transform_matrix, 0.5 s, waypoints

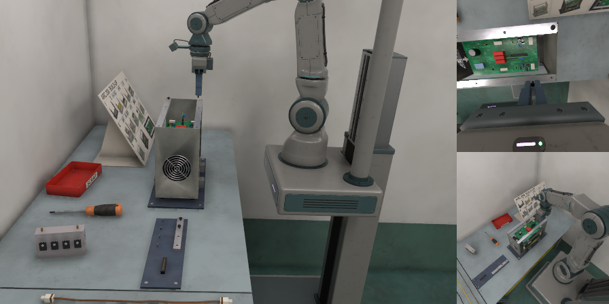R 413 -136 294, 0 0 -100, 0 -100 0, 8. Base. Camera 388 1250 639, -6 -92 -38, -100 4 6
matrix: 1.000 0.003 -0.001 0.413 0.003 -1.000 -0.005 -0.136 -0.001 0.005 -1.000 0.294; gripper: 0.008
base: 0.000 0.000 0.000

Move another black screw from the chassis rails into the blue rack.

matrix: 1.000 0.004 -0.001 0.424 0.004 -1.000 -0.003 0.064 -0.001 0.003 -1.000 0.297; gripper: 0.007
